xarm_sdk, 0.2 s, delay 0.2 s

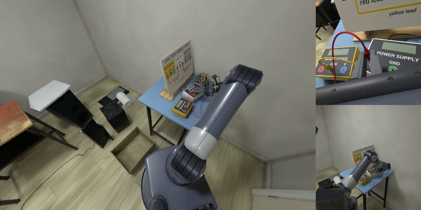R 501 -298 113, 50 71 -49, 82 -57 0, 11. Base. Camera 13 133 687, 59 -15 -79, -25 -97 0
arm.set_servo_cartesian([501.5, -297.8, 112.6, 179.5, -60.4, 55.5])
arm.set_gripper_position(83)
base.move(0.0, 0.0, 0.0)

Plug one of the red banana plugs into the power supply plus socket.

arm.set_servo_cartesian([499.7, -301.8, 107.3, 179.6, -64.3, 55.4])
arm.set_gripper_position(0)
base.move(0.1, 0.0, 0.0)
